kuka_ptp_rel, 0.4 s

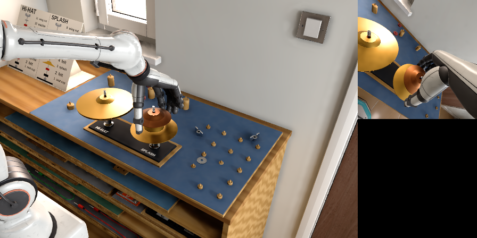R joints 18 -16 124 -1 47 -44, 500 -100 145, -8 -11 -99, 99 9 -9, 126, tips 22 -7 177, 30 140 178, 6 140 178, -18 140 173, -40 140 149. Torso joints 365. Base. Camera -180 -644 752, 68 45 -58, 56 -83 2

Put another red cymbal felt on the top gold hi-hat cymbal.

PTP_REL {A1 -2.81, A2 0.47, A3 -6.10, A4 -4.83, A5 6.09, A6 3.45}
GRIP(126.3)
